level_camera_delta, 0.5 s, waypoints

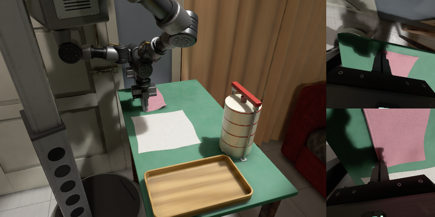R -95 611 946, 0 100 0, 97 0 25, 2. L -150 611 1159, 0 100 0, 97 0 25, 2. Base. Camera 625, -1 54 84, 100 1 0

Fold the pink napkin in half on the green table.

R499503499500500501524 L499501500500500500524 B500500500
